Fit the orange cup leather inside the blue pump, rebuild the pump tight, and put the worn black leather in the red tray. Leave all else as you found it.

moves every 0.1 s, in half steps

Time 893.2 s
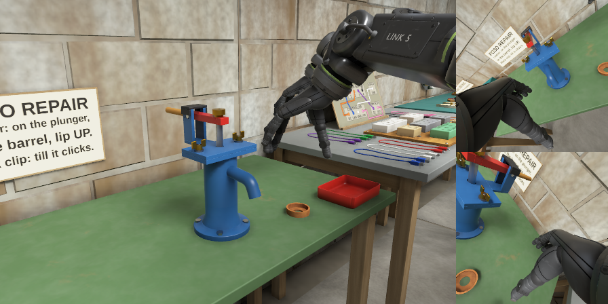C516 R543546483500600500414500550081t513490603i518589604m503590605r489590602l476588586e626488513 L530544396500600500586500450081t513510603i518411604m503410605r489410602l476412586e571509312

R503498501 L503498501
R503496501 L503494501
R503486501e497488499 L503486501e498486501
R503472501e498474501 L503472501e498472501
R504456500e498458501 L504456500e498456501
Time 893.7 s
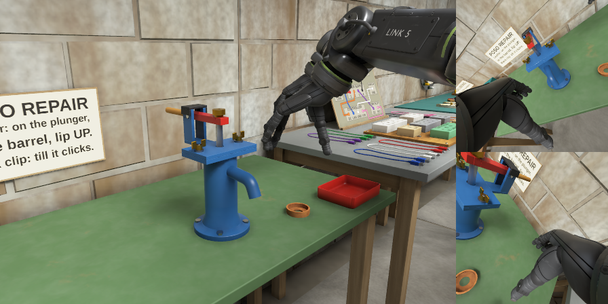C516 R543545483500600500414500550081t513490603i518589604m503590605r489590602l476588586e626486513 L530543396500600500586500450081t513510603i518411604m503410605r489410602l476412586e571507312

R504444500e500448500 L504444500e498444501
R504432500e501442497 L504432500e499438503
R503436501e501444497 L503434501e499442503
R502442499e499450498 L503440501e499446503
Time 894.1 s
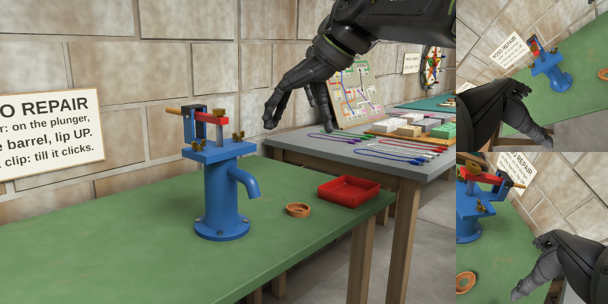C516 R543534483500600500414500550081t513490603i518589604m503590605r489590602l476588586e626476513 L530532396500600500586500450081t513510603i518411604m503410605r489410602l476412586e571497312

R502448499e497454499 L503448501e498450501
R503448501e498452501 L503448501e498450501
R503448501e498450501 L502448499e498448501
R503446501e498448501 L502446499e498446501
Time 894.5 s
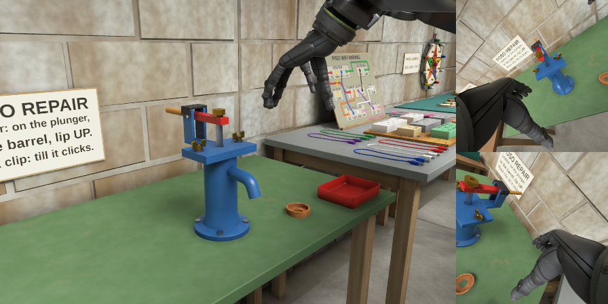C516 R543525483500600500414500550081t513490603i518589604m503590605r489590602l476588586e626468513 L530523396500600500586500450081t513510603i518411604m503410605r489410602l476412586e571489312

R504444500e497446499 L503444501e498442501
R504444500e499446498 L503442501e499442503
R503450501e499450498 L504448500e498446501
R503450501e497452499 L504450500e498450501
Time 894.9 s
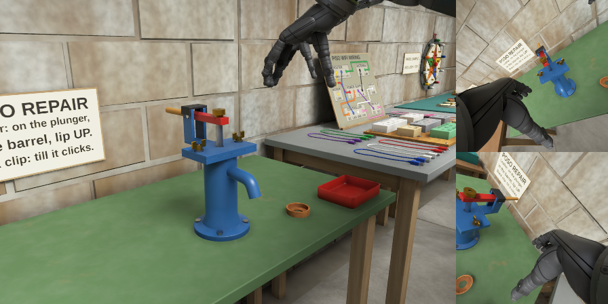C516 R543517483500600500414500550081t513490603i518589604m503590605r489590602l476588586e626458513 L530514396500600500586500450081t513510603i518411604m503410605r489410602l476412586e571479312

R503448501e498450501 L504448500e498448501
R503448501e498448501 L503448501e498444501
R504456500e496452502 L503456501e498446501
R504470500e496466500 L503468501e498460501
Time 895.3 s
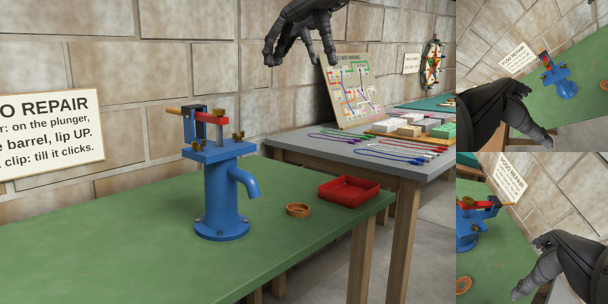C516 R543507483500600500414500550081t513490603i518589604m503590605r489590602l476588586e626450513 L530505396500600500586500450081t513510603i518411604m503410605r489410602l476412586e571471312

hold
R503494501
hold
hold
hold
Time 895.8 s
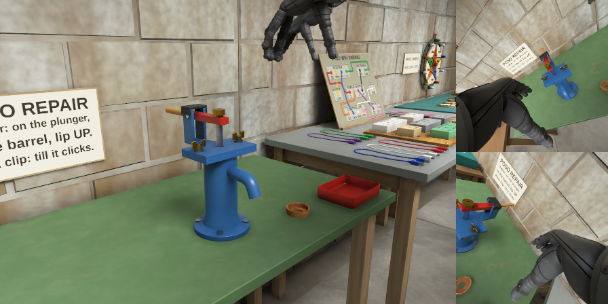C516 R543506483500600500414500550081t513490603i518589604m503590605r489590602l476588586e626447513 L530503396500600500586500450081t513510603i518411604m503410605r489410602l476412586e571468312

B500501499
B501505497
B504512492
B507520487
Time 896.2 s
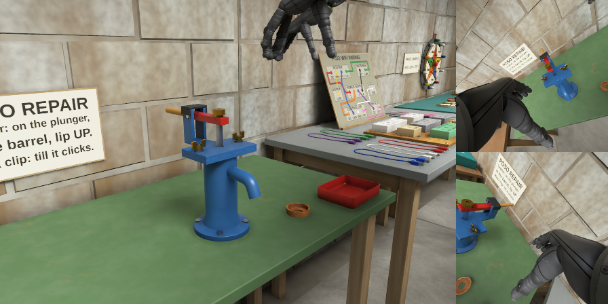C516 R543506483500600500414500551081t513490603i518589604m503590605r489590602l476588586e625447512 L529503396500600500586500449081t513510603i518411604m503410605r489410602l476412586e569468311

B509528482
B511535478
B513541474
B515547471
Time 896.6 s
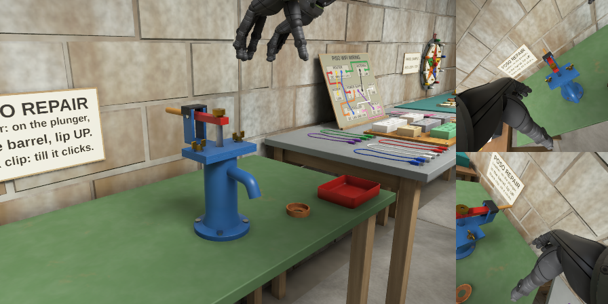C516 R536506480500600500418500557081t513490603i518589604m503590605r489590602l476588586e621447504 L516503395500600500582500443081t513510603i518411604m503410605r489410602l476412586e551468308

B516551467
B518555464
B519558463
B520560462
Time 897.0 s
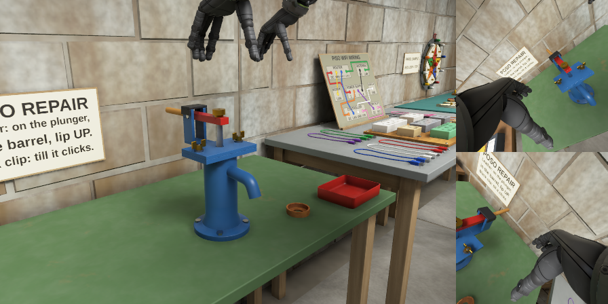C516 R526506477500600500424500565081t513490603i518589604m503590605r489590602l476588586e613447492 L497503394500600500576500435081t513510603i518411604m503410605r489410602l476412586e523468304

B520561461
B520561460
B520560461
B519558463
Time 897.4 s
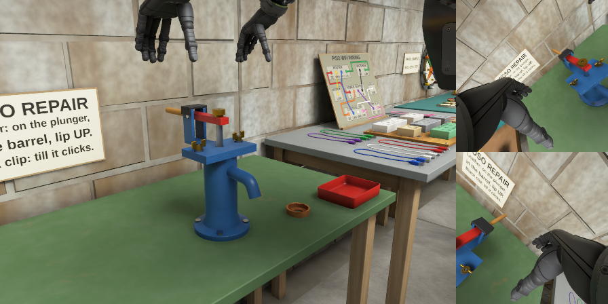C516 R513506475500600500432500573081t513490603i518589604m503590605r489590602l476588586e602447479 L475503396500600500568500426081t513510603i518411604m503410605r489410602l476412586e490468303

B518555465
B517551467
B515546470
B513541473
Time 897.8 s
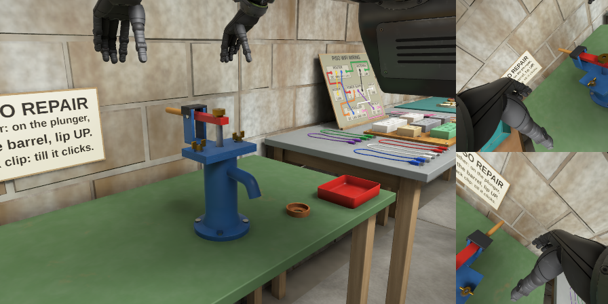C516 R503506474500600500440500580081t513490603i518589604m503590605r489590602l476588586e592447470 L457503399500600500560500420081t513510603i518411604m503410605r489410602l476412586e463468306

B511535477
B509528482
B506520487
B504512492
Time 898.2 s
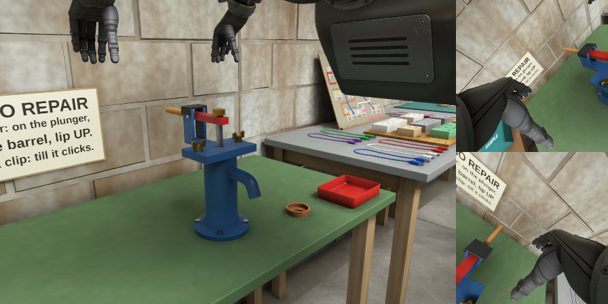C516 R497506474500600500444500583081t513490603i518589604m503590605r489590602l476588586e586447465 L447503402500600500555500417081t513510603i518411604m503410605r489410602l476412586e448468308

B502505497
hold
hold
hold
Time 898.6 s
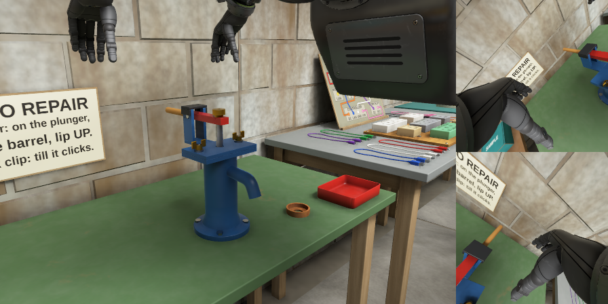C516 R497506475500600500445500583081t513490603i518589604m503590605r489590602l476588586e585447465 L447503403500600500555500416081t513510603i518411604m503410605r489410602l476412586e446468309

hold
hold
hold
hold
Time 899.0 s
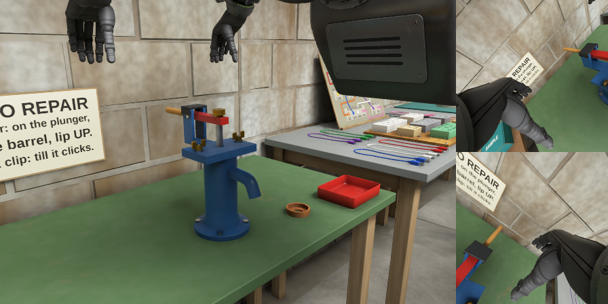C516 R497506474500600500445500583081t513490603i518589604m503590605r489590602l476588586e585447465 L446503403500600500555500417081t513510603i518411604m503410605r489410602l476412586e446468309

hold
hold
L509500501500504500500
L516504502500512500500
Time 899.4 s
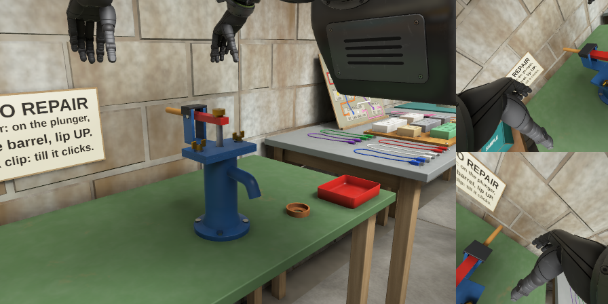C516 R497506474500600500445500583081t513490603i518589604m503590605r489590602l476588586e585447465 L447503403500600500555500416081t513510603i518411604m503410605r489410602l476412586e446468309

L528508504497520499500e496508506
L539510506497528499500e495514509
L546512507497534499500e494516507
L552514507499538498500e494520511
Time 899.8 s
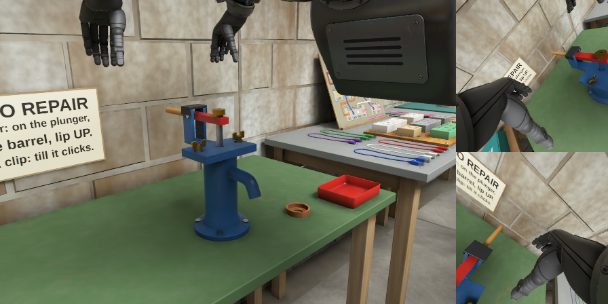C516 R497506474500600500445500583081t513490603i518589604m503590605r489590602l476588586e585447465 L452505404501600498542498409081t513510603i518411604m503410605r489410602l476412586e446470309

L554514504500542500500e495520504
L553514502502542499500e495522504
L549510499502540499500e496522502
Re498504501 L544510497502534499500e498522501
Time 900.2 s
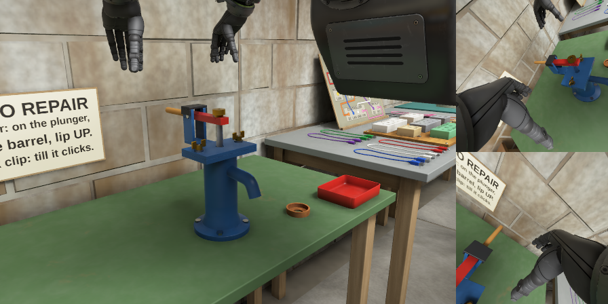C516 R497506474500600500445500583081t513490603i518589604m503590605r489590602l476588586e585447465 L461508404500600498519498402081t513510603i518411604m503410605r489410602l476412586e445474310

L538506497503528501500e498516501
L527504498503522501500e498510501
L519502499503514501500e498506501
Le498504501
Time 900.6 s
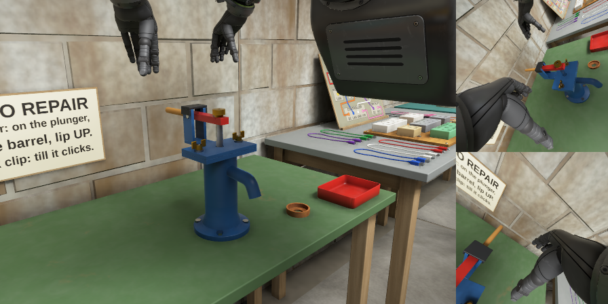C516 R497506474500600500445500583081t513490603i518589604m503590605r489590602l476588586e585448465 L465509404500600500504500400081t513510603i518411604m503410605r489410602l476412586e445476310

hold
hold
hold
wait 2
L506498498
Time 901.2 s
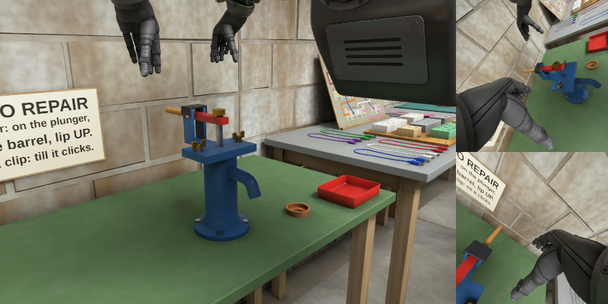C516 R497506474500600500445500583081t513490603i518589604m503590605r489590602l476588586e585448465 L466509404500600500503500400081t513510603i518411604m503410605r489410602l476412586e445476310

hold
L506496498
hold
hold
hold
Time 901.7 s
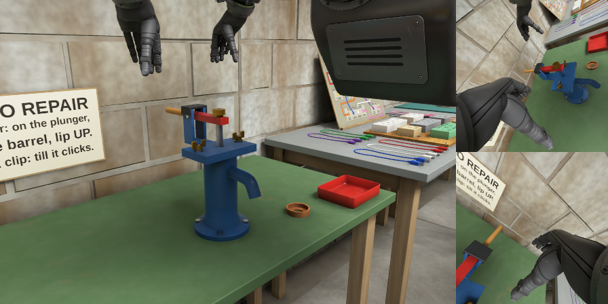C516 R497506474500600500445500583081t513490603i518589604m503590605r489590602l476588586e585448465 L466509404500600500503500400081t513510603i518411604m503410605r489410602l476412586e445476309

hold
R502500495496500502500
R500504485489502505500
R499508470476506510500e506504504
R497512451459510517500e509506505
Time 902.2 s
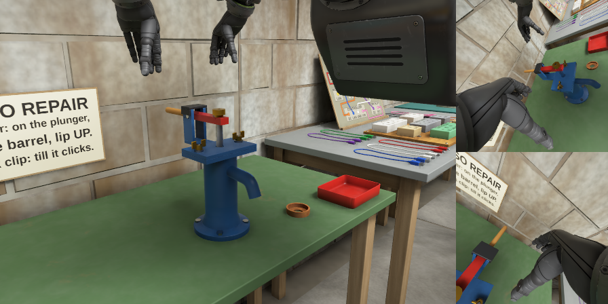C516 R496507471497600491446505584081t513490603i518589604m503590605r489590602l476588586e585448465 L466509404500600500503500400081t513510603i518411604m503410605r489410602l476412586e445476309

R493512431443516524500e515510509
R489506411425522529500e518518512
R484490398407530532500e526522515
R482470388391540534500e530526516
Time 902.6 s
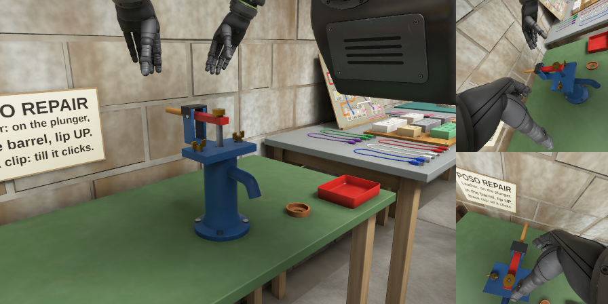C516 R493507455477584451455535582081t513490603i518589604m503590605r489590602l476588586e588450467 L466509404500600500503500400081t513510603i518411604m503410605r489410602l476412586e445476309

R478444390376550536500e537530517
R477418401363560535500e542532517
R477392423349568532500e546536518
R480370456338574526500e550536516
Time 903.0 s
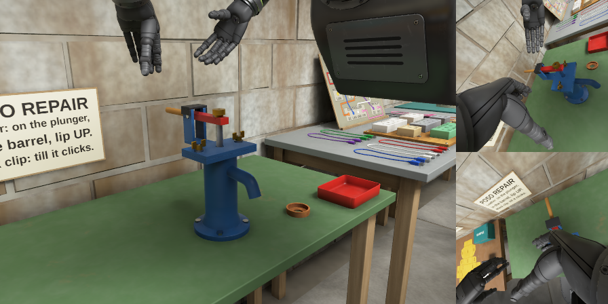C516 R487491437441521422467582547081t513490603i518589604m503590605r489590602l476588586e595454469 L466509404500600500503500400081t513510603i518411604m503410605r489410602l476412586e445476309

R485360500326580520500e554538515
R491362547319584512500e555544514
R503380592311588504500e557544511
R518412629309588499500
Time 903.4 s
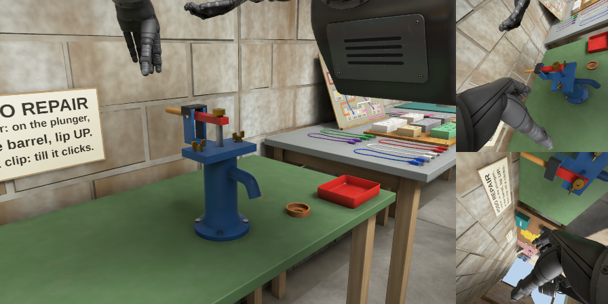C516 R484469444415459466466591476081t513490603i518589604m503590605r489590602l476588586e604460471 L466509404500600500503500400081t513510603i518411604m503410605r489410602l476412586e445476309

R536454650307588493500
R555500655309588488500e559540502
R572542643314586484500e562534498
R587582618320582479500e559530495
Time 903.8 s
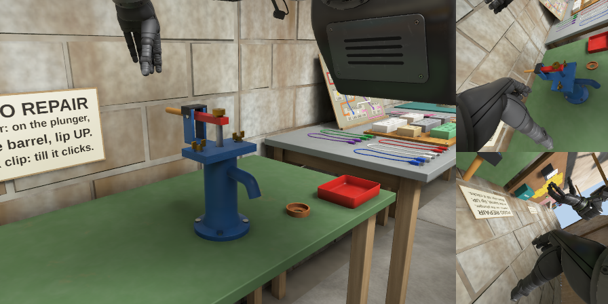C516 R493468476423488562437522426081t513490603i518589604m503590605r489590602l476588586e615466472 L466509404500600500503500400081t513510603i518411604m503410605r489410602l476412586e445476309

R598606585330580475500e558526493
R607618549340576473500e553526491
R610620515353570468500e550524490
R611614485367564466500
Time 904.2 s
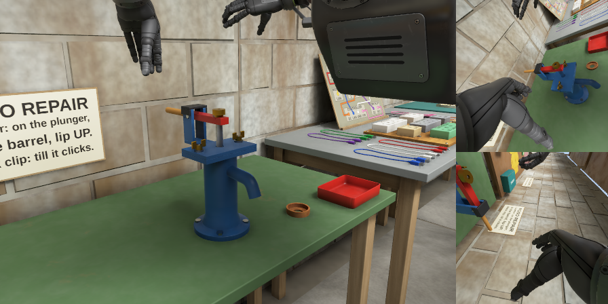C516 R512490484458563565410478463081t513490603i518589604m503590605r489590602l476588586e624470470 L466509404500600500503500400081t513510603i518411604m503410605r489410602l476412586e445476309

R605598461382556464500
R597582447395550465500
R588562440410540466500
R576546443427532470500
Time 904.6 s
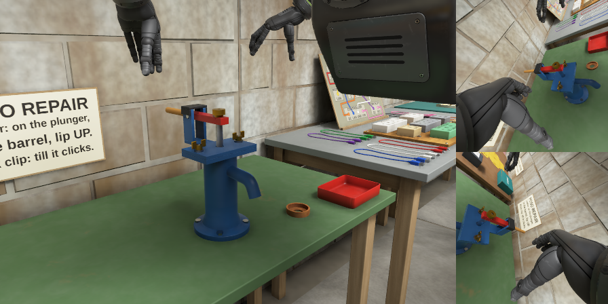C516 R529505475487596523401486502081t513490603i518589604m503590605r489590602l476588586e631472468 L466508404500600500503500400081t513510603i518411604m503410605r489410602l476412586e445476309

R561532449444524473500
R545520462459518480500
R529510475475512487500e504508498
R516504487486506493500
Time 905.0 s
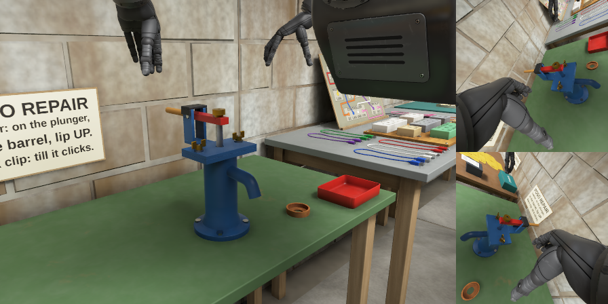C516 R537509468499600501401499514081t513490603i518589604m503590605r489590602l476588586e634473467 L466509404500600500503500400081t513510603i518411604m503410605r489410602l476412586e445476310

hold
hold
R501498497
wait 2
Lm500501500
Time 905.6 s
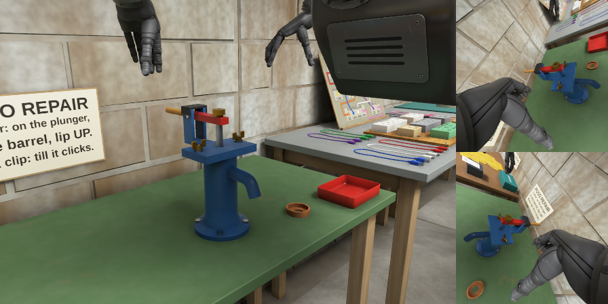C516 R537509467500600500401500514081t513490603i518589604m503590605r489590602l476588586e634473467 L466508404500600500503500400081t513510603i518411604m503410605r489410602l476412586e445476310

Li498500500m500513500r500507501l500501501
Li497500500m500540488r500532497l501517506
Li496500500m501546471r501553476l505544499
Li497500500m502534461r502545460l506552476
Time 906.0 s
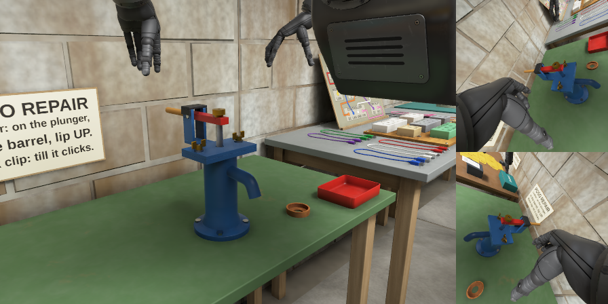C516 R537509467500600500401500514081t513490603i518589604m503590605r489590602l476588586e634473467 L466509404500600500503500400065t513510603i514411604m504455585r491455589l480445590e445476310

Lm502515470r501522459l504534460
Lm501504485
Ll500499485
Ll500500496
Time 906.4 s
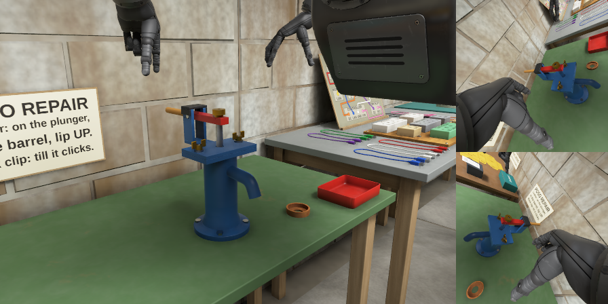C516 R537509467500600500401500514081t513490603i518589604m503590605r489590602l476588586e634473467 L466508404500600500503500400061t513511603i513412604m505463563r491467557l482467552e445476310

L510502509500504500500t500495501i500505501r500500499l500500498
L523508529500512500500t500489501i500511501
L541516557500520500500t500488501i500512501
L557522580500528500500t500487500i500509499
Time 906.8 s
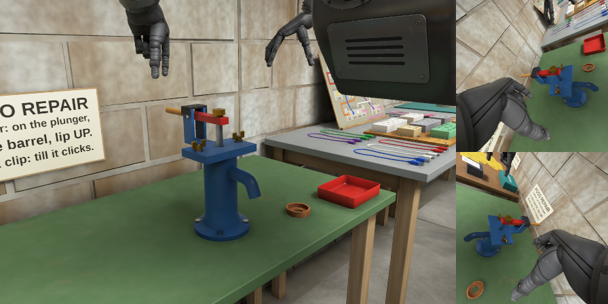C516 R537509467500600500401500514081t513490603i518589604m503590605r489590602l476588586e634473467 L470510410500600500496500400043t513499605i513424606m505463563r491467556l482467550e443477315

L566526598500532500500t500488500i500509499
L573526604502534499500t500492500i500506500m500500499r500500499l501500499
L576528605502536499500t502474496i502525496m500500497r500500498l501500498
L576526605502536499500t500498500i500502500m500501500r500499500l501500500
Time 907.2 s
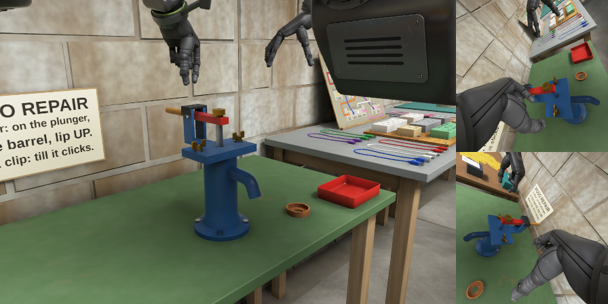C516 R537509467500600500401500514081t513490603i518589604m503590605r489590602l476588586e634473467 L482515428500600499476499403015t514480604i514442604m505463561r491467554l482467549e440481338

L572532602502536499500i499496500m500500501r500500501
L567542596502534499500l500500501
L555550575503528501500
L534554546
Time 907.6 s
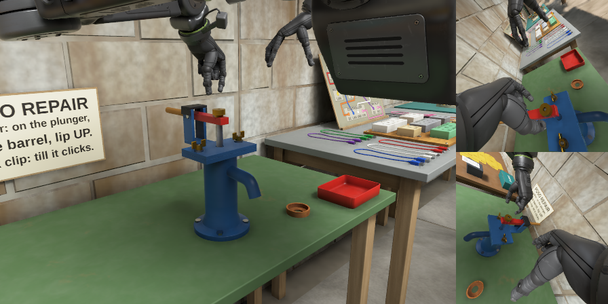C516 R537509468500600500401500514081t513490603i518589604m503590605r489590602l476588586e634473467 L493522443500600499458499409028t513488605i513433605m505463562r491467556l482467550e443486358

L517546521t500501500
hold
L502510499
hold
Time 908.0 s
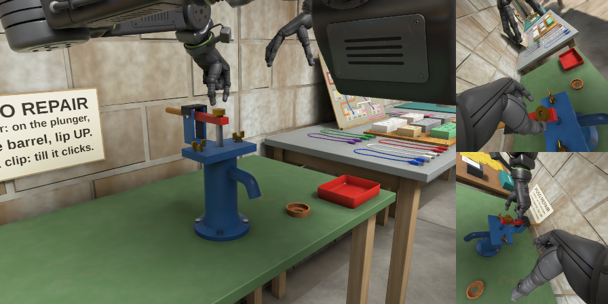C516 R537509467500600500401500514081t513490603i518589604m503590605r489590602l476588586e635473467 L494527445500600500457500410029t513489605i513433605m505463563r491467556l482467550e444489361

hold
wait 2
L498498496
hold
hold
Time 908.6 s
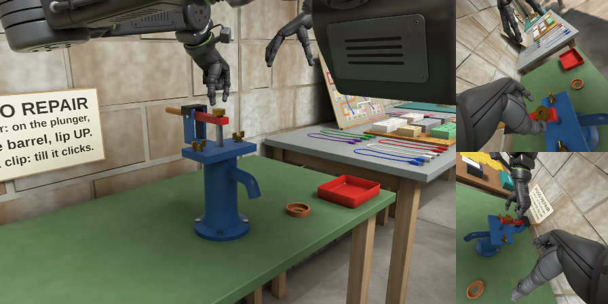C516 R537509467500600500401500514081t513490603i518589604m503590605r489590602l476588586e635473467 L494527445500600500457500410029t513489605i513433605m505463563r491467556l482467550e444489361

L498500496
hold
hold
hold
L499512498
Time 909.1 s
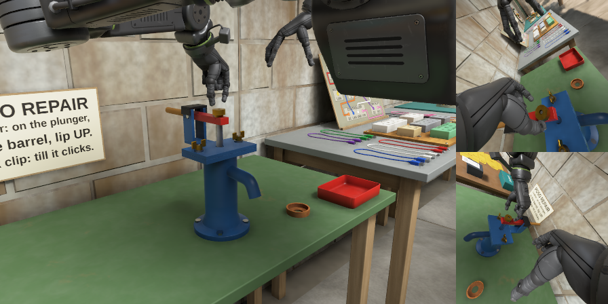C516 R537509467500600500401500514081t513490603i518589604m503590605r489590602l476588586e635473467 L494527445500600500457500410029t513489605i513433605m505463563r491467556l482467550e444489361

L499526498t500497500i500503500
L499534498t500496500
L500534496t501491499i501508499m500500498r500499498l500500498
L501522497t500496500i500504500m500501500r500499500l501500500
